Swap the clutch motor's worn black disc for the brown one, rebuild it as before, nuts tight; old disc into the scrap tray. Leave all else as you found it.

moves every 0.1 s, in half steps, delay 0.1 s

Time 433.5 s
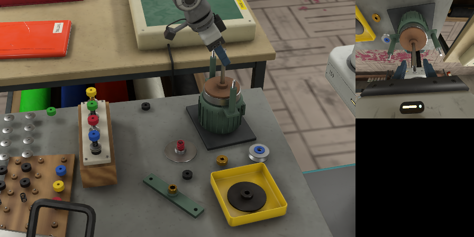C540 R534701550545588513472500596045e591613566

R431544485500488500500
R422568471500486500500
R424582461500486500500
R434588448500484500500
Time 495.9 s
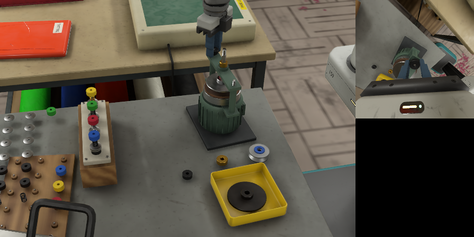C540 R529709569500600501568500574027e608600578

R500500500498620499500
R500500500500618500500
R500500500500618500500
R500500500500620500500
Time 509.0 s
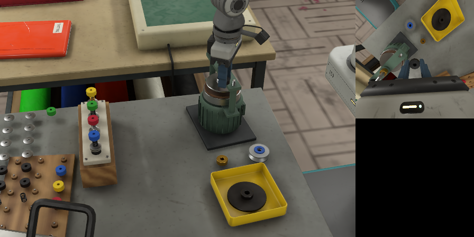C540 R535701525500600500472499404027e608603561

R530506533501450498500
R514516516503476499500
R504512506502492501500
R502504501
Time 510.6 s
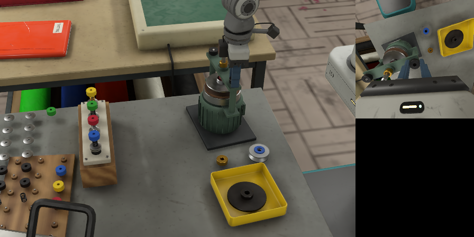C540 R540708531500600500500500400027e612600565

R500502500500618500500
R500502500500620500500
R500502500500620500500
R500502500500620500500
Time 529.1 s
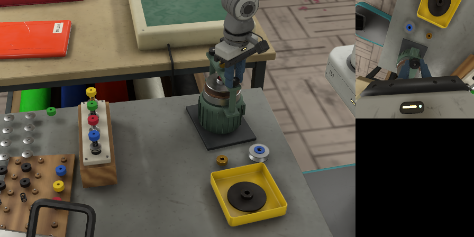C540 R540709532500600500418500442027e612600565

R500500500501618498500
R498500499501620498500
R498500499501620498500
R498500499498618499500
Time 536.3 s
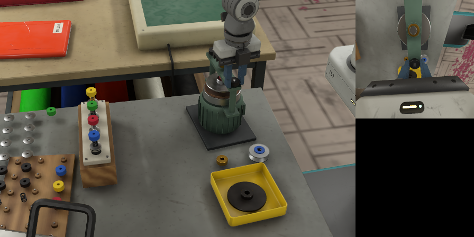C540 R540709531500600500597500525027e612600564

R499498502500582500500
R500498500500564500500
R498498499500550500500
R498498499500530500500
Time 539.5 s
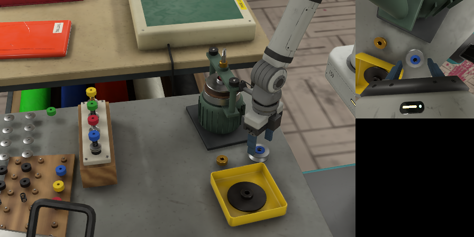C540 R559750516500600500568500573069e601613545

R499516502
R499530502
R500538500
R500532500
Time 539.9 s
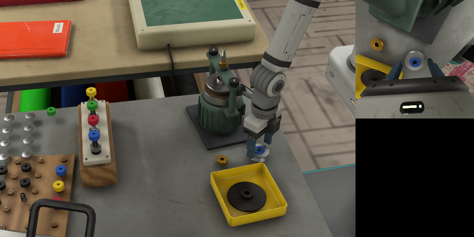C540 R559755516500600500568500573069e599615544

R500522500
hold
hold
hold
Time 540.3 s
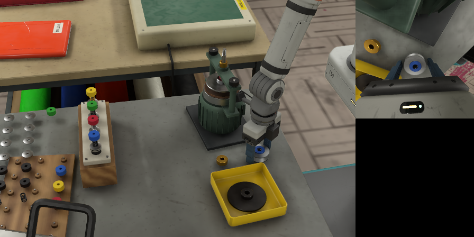C540 R559759516500600500568500573069e596618542

R502500501500500500460
R502500501500500500460
R500500500500500500460
R500498500500500500460
R500498500500500500490
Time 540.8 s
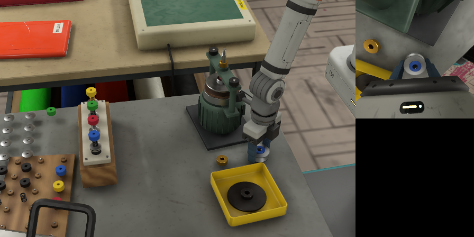C540 R559759516500600500568500573055e596618542

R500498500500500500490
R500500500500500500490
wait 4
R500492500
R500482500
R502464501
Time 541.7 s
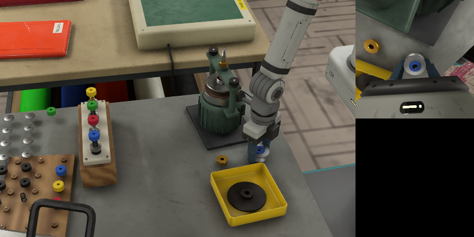C540 R559759516500600500568500573055e596618542

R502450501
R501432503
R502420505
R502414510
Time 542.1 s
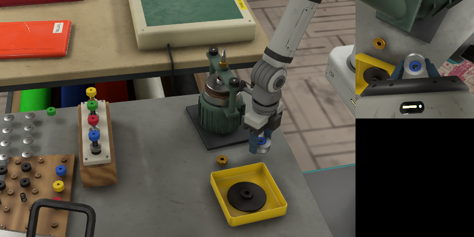C540 R560748516500600500568500573055e602612546

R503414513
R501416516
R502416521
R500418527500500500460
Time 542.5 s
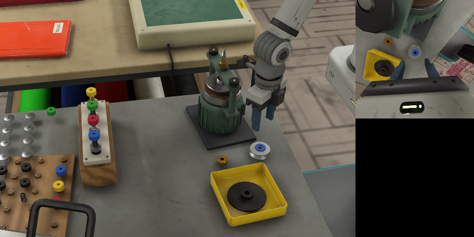C540 R560730519500600500568500573048e612603555

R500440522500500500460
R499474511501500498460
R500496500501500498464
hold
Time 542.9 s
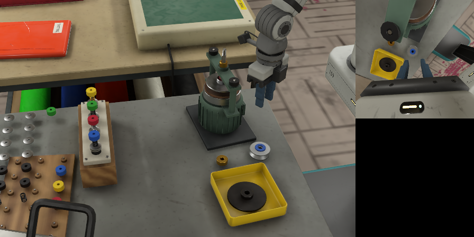C540 R560718523500600500568500573027e619598561

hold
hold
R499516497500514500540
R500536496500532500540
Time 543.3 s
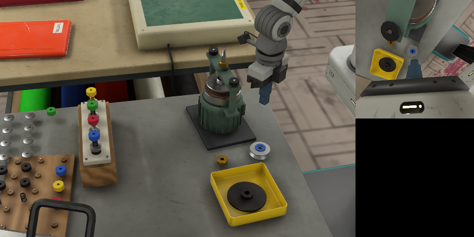C540 R560718523500600500568500573000e619598561

R501570489500546500540
R501596485500554500540
R502612483500556500540
R501608485500554500540
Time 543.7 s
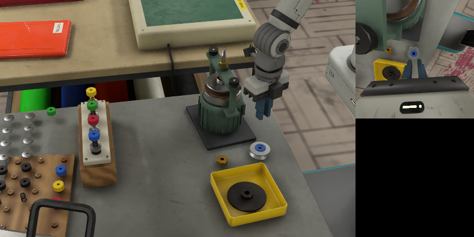C540 R560731521500600500587500549018e611603555

R501580489500540500537
R499550493499524502532
R501522498499512502500
hold
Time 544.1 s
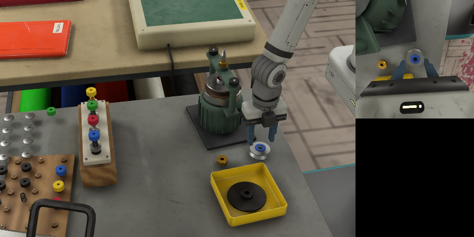C540 R560749518500600500598500521054e601612547

R500498500
hold
hold
hold
R500508500
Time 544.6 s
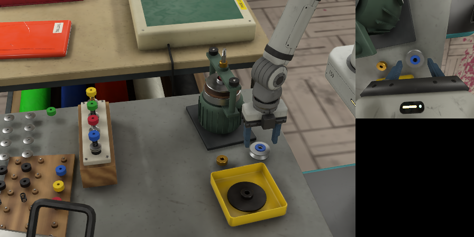C540 R560750518500600500598500519068e601612547

R500518500
R501530498
R501538498
R500532500
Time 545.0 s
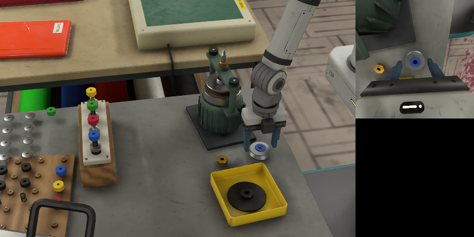C540 R560755518500600500598500519068e599614545

R500522500
hold
R502504501
hold
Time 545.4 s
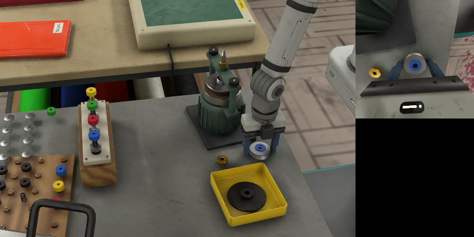C540 R560759518500600500598500519068e596618543

R500500500500498500460
R500498500500498500460
R500498500500500500460
R500500500500502500460
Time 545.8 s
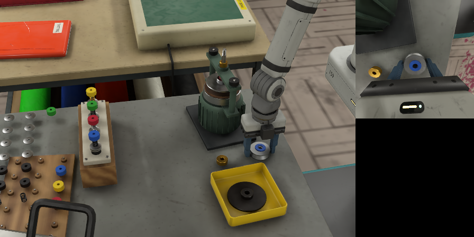C540 R560759518500600500598500520058e596618543

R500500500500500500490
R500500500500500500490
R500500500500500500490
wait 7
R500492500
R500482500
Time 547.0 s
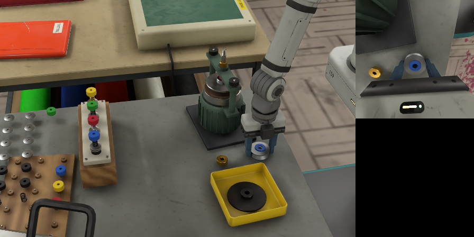C540 R560759518500600500598500520056e596618543

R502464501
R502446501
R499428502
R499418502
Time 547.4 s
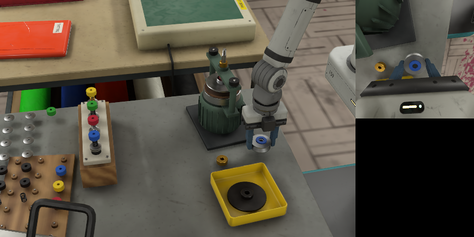C540 R560750518500600500598500520056e600613546

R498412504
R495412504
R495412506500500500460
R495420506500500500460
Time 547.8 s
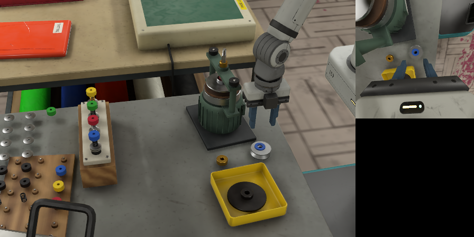C540 R560731519500600499598500520046e610604553

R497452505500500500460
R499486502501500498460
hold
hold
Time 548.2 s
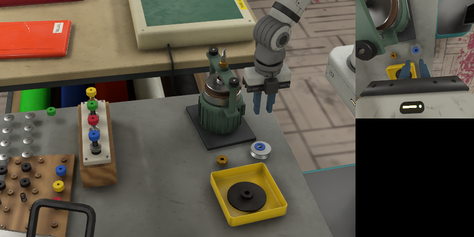C540 R559723520500600500598500520019e615600558

hold
hold
R500512500500500500540
R502530501500500500540
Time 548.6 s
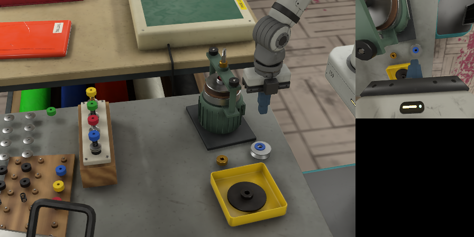C540 R559723520500600500598500520000e615600558

R503558499500500500540
R503582499500500500536
R503594499
R504590500
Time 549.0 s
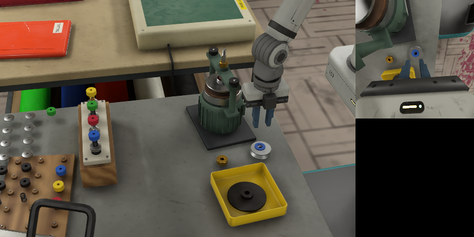C540 R560737519501600500598499520028e609605554

R504568500
R502540501
R500518500
hold
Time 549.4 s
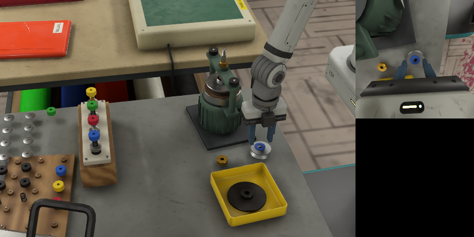C540 R560750520501600500598499520042e601612548

hold
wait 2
R500508500
R501516498
R501520498
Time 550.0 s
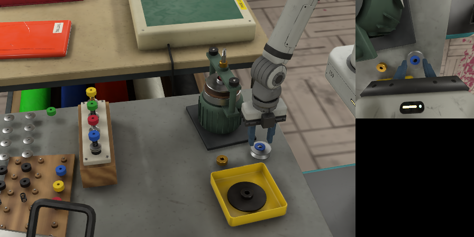C540 R560751519500600500598500520042e600612547

R501518498
hold
R500502500501500503500
R500500500501500503460
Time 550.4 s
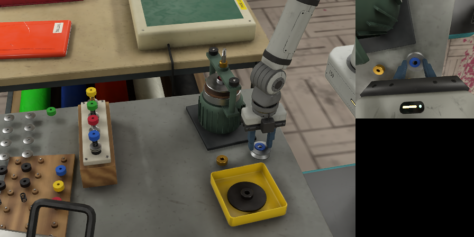C540 R560754519501600500598500520042e598615546

R500500500500500500460
R500500500500500500460
R500498500500500500463
hold
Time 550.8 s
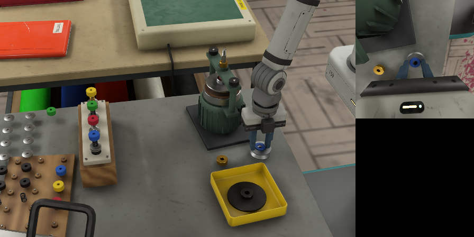C540 R560754519500600500598500520030e599615545

R500500500
hold
hold
hold
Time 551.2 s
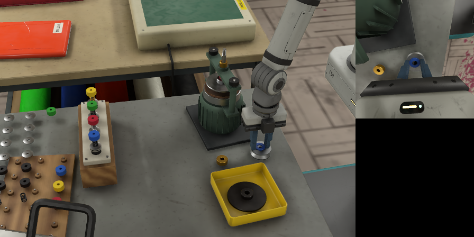C540 R560754519500600500598500520029e599615545

R503494499
R505490496
R505498496
R503508499
R500510500
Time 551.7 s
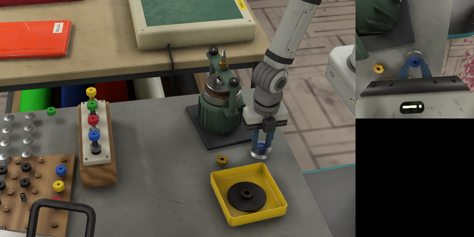C540 R561753519500600500598500520029e600614545

hold
hold
R500500500500500500510
R500498500500500500513
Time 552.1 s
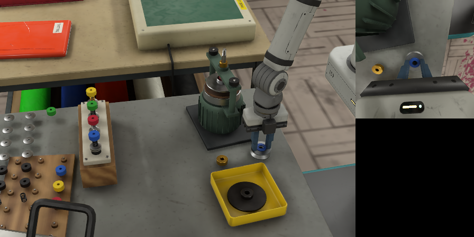C540 R561754519500600500598500520029e599615545

hold
hold
hold
R500498500500500500522
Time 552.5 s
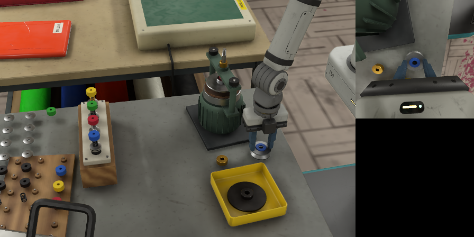C540 R561754519500600500598500520042e599614545

R500490500
R500482500
R500478500
R500482500500500500504
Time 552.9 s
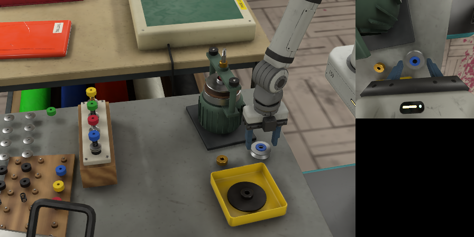C540 R561752519500600500598500520064e600613546

R500490500
hold
hold
R500508500
R500518500
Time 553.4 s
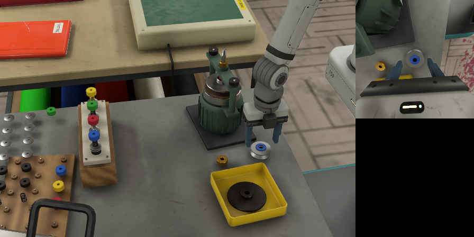C540 R561750519500600500598500520068e601612547

R500530500
R500538500
R500534500
R500522500
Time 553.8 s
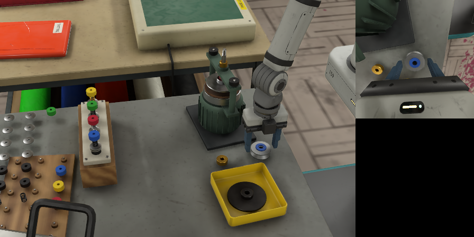C540 R561756519500600500598500520068e598615544

R500510500
hold
hold
R502500501500500500460
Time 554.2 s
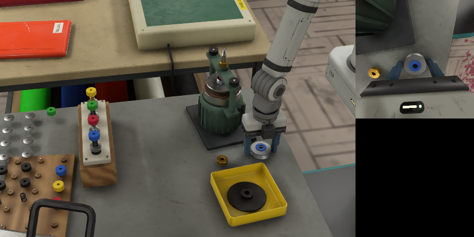C540 R561759518500600500598500520068e596617543

R502500501500500500460
R500498500500500500460
R500498500500500500460
R500500500500500500490
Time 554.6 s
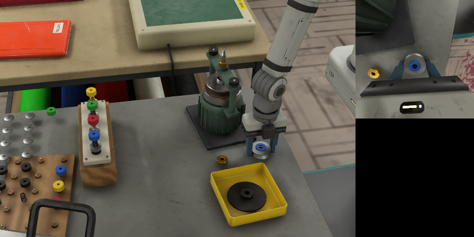C540 R561759519500600500598500520056e596617543

R500500500500500500490
R500498500500500500490
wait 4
R500492500
R500482500
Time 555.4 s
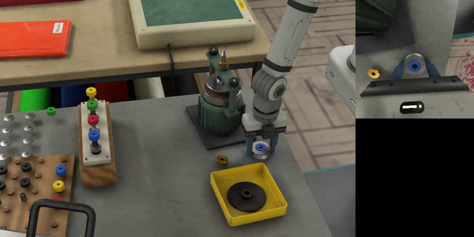C540 R561759519500600500598500520056e596617543

R500464500
R500446500
R502428501
R501418503
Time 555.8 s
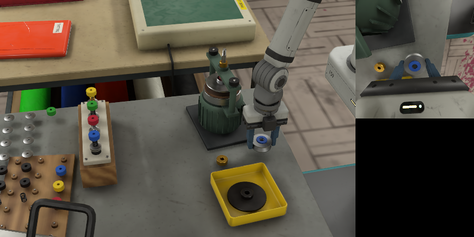C540 R561750519500600500598500520056e600613546

R498412504
R495412504
R495410506
R494410508
